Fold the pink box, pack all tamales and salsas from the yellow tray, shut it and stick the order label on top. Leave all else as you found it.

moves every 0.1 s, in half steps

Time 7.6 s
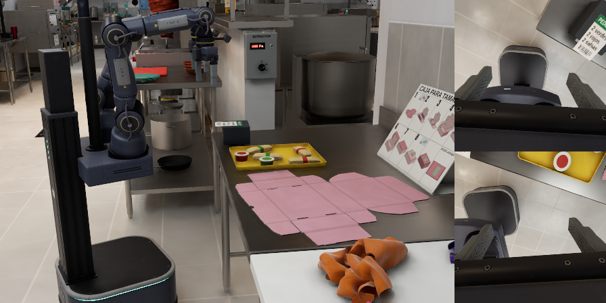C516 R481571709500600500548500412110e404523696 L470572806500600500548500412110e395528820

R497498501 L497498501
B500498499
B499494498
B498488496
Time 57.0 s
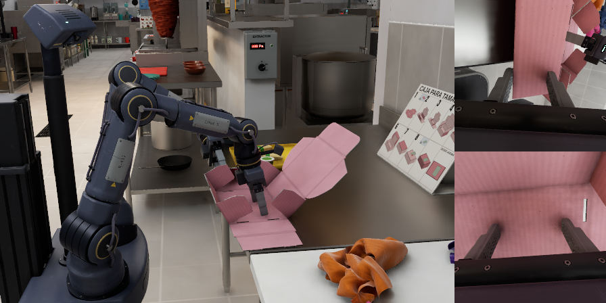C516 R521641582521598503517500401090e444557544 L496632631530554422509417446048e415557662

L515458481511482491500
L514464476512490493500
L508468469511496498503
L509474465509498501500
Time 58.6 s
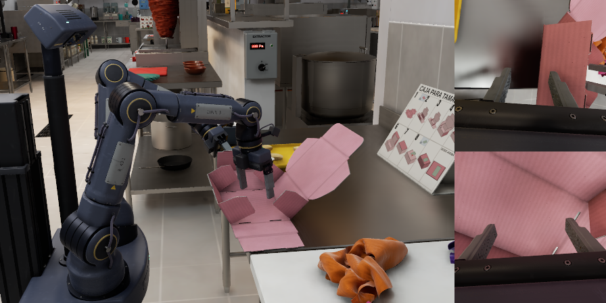C516 R519626579511599506568497427101e445557536 L507629644556561444512427432054e407556661

R499430451492414509504 L579502514503486488500
R509446443492416509500 L550498500503492492500
R516460439489416509503
R526484438490420508500 L499496497
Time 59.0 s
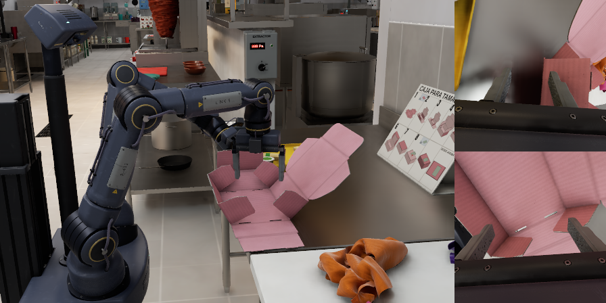C516 R520614568501600504599500483108e449558531 L518630646562559449512428432054e414557662

R533506440493428507500
R523510462495456504500
R506504487
hold
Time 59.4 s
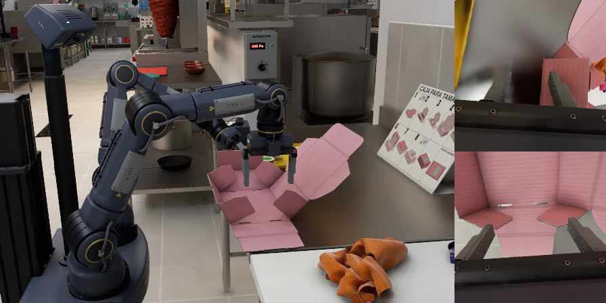C516 R525615559497600500598503517108e455561530 L518630646563559449512428432054e414557662

hold
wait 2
R498500499
R498500496 L497500501
hold
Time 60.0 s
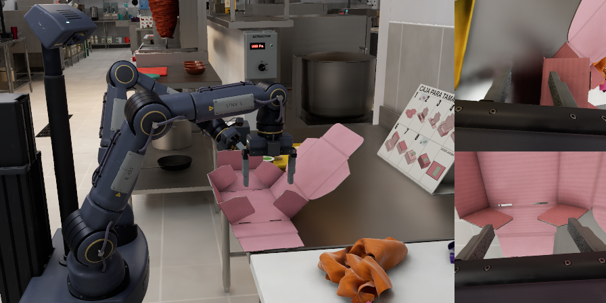C516 R525615559497600499598503517108e454561529 L518630646563559449512428432054e414557662

hold
hold
R503510492500502500500
R506522487499504502500
R501522488499502504500
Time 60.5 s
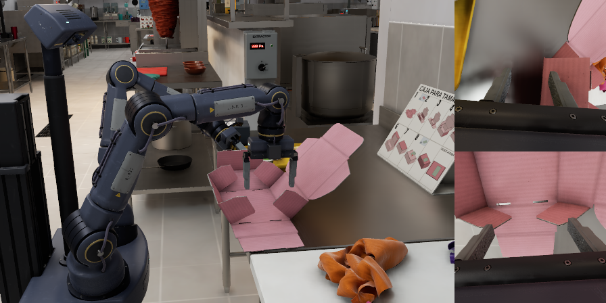C516 R526617558496600499599504515108e455561529 L518630646563559449512428432054e414557662

R493514496500500507500
R482508498501500503500
R475508498499500497495
R475512498501500496500
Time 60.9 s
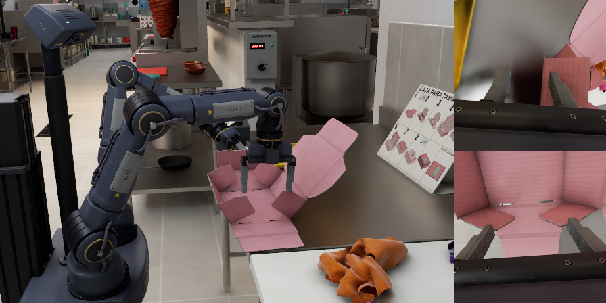C516 R523619557495600499599505515108e453560528 L518630646563559449512428432054e414557662

R478514500502500494478
R486518500501500496500
R492520502499500497460
R494518501499500497472
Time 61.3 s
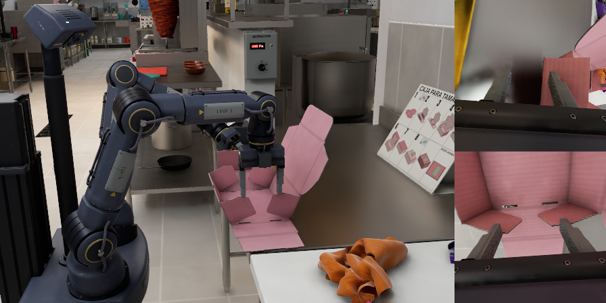C516 R521622557500600500599500515077e449558525 L518630646563559449512428432054e414557662

R496520502501500498466
R496522502502500497500
R496522502501500496476
R495524504499500497500
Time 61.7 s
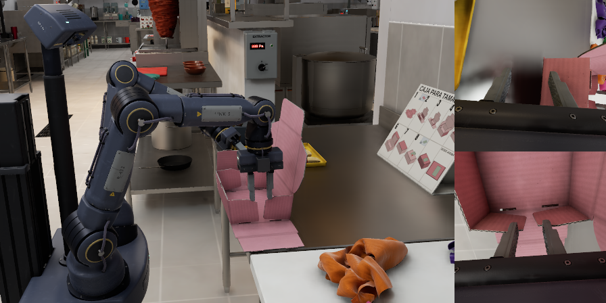C516 R520625558503600500599497515028e448558524 L518630646563559449512428432054e414557662

R496522502501500498500
R496520502500500500493
hold
hold
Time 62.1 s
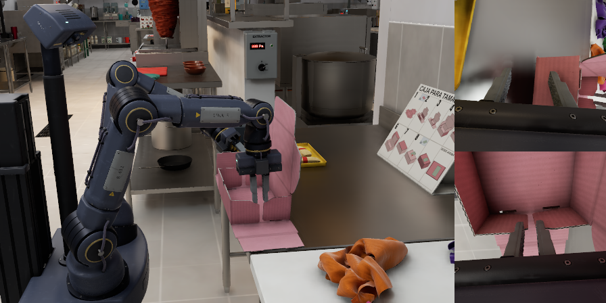C516 R520626558503600500599497515017e448558524 L518630646563559449512428432054e414557662

hold
R500514500502500501507
R500512500
R500510500501500498500
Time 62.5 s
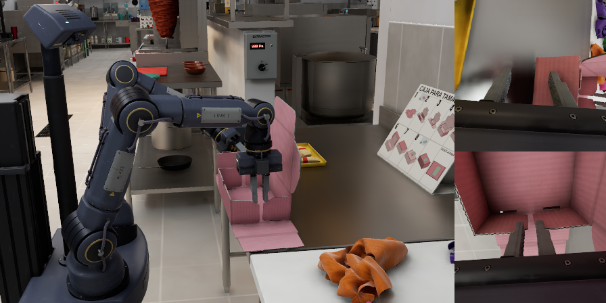C516 R520626558503600500599497515021e448558525 L518630646563559449512428432054e414557662

hold
hold
hold
hold
R496516499497500515497
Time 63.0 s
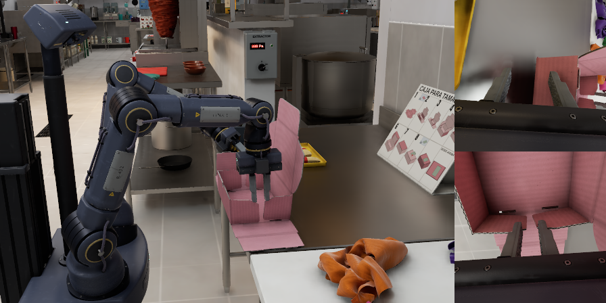C516 R520626558503600500599497515023e448558524 L518630646563559449511428432054e414557662

R494516498497500527500
R496516499498500521500e529512524
Re510504514
hold
